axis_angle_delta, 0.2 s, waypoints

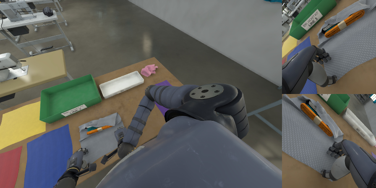R 270 -14 19, -1 0 -100, 98 -17 -1, 50, tips 15 15 125, 21 79 126, 3 80 126, -12 80 122, -28 82 110. L 308 204 19, -1 0 -100, -98 18 1, 50, tips 15 -14 124, 21 -79 125, 4 -80 125, -13 -80 121, -28 -81 109. Base. Head -40 56. Camera 105 -45 699, 43 -36 -83, -64 -77 0

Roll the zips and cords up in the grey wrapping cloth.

right position: 0.0 0.0 -0.4; gripper: 5.0; thumb: 0.0 0.0 0.0; index: 0.0 0.0 0.0; middle: 0.0 0.0 0.0; ring: 0.0 0.0 0.0; little: 0.0 0.0 0.0
left position: 0.0 0.0 -0.5; rotation: -0.56 -0.41 -0.72 0.4; gripper: 5.0; thumb: 0.0 0.0 0.0; index: 0.0 0.0 0.0; middle: 0.0 0.1 0.0; ring: 0.0 0.0 0.0; little: 0.0 0.0 0.0
base: 0.0 0.0 0.0
